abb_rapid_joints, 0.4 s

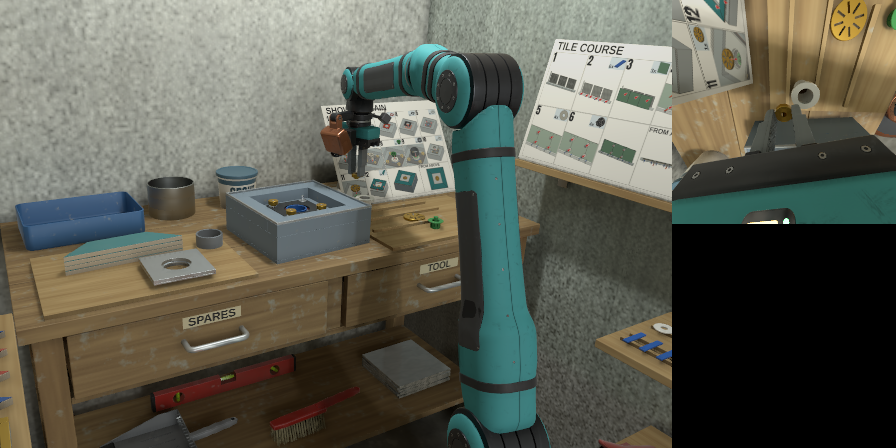R joints 14 14 87 0 80 -117, 774 -178 129, 0 0 -100, -97 -23 0, 22. Camera -466 682 517, 79 -51 -34, -53 -85 3
MoveAbsJ [13.9,13.6,86.5,-0.2,79.6,-117.2], vmax, fine, tool0;
g_MoveTo 22.2;

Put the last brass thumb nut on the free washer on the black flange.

MoveAbsJ [4.6,10.9,89.9,-0.1,79.0,-150.1], vmax, fine, tool0;
g_MoveTo 12.7;
